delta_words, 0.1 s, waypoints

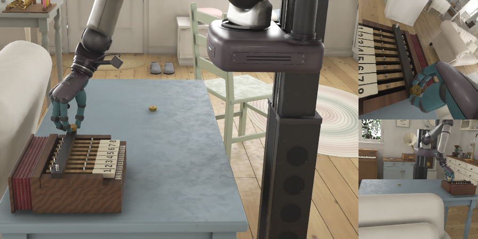R -268 528 1299, 0 100 0, -63 0 -78, 19, tips 16 28 124, 24 62 125, 6 63 124, -10 43 56, -22 42 51. Base. Camera 1431, 1 36 93, 100 -2 0

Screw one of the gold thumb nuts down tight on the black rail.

R away 1 tipaway 1 cw 27 close 14t500518494i499494498m500494498r501499501l500500500 B500500500
